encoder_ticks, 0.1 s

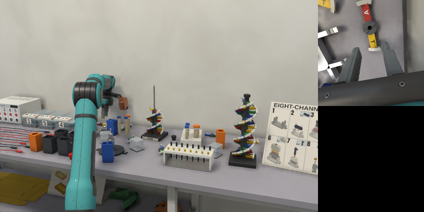R joints -37 27 71 9 79 105, 739 552 72, -5 15 -99, 93 35 1, 35. Base. Camera -493 -777 590, 78 57 -25, 58 -81 -1
1628,2354,2856,2147,2947,3239,35,0,0,2048

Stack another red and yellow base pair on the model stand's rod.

1627,2356,2857,2151,2947,3235,35,0,0,2048
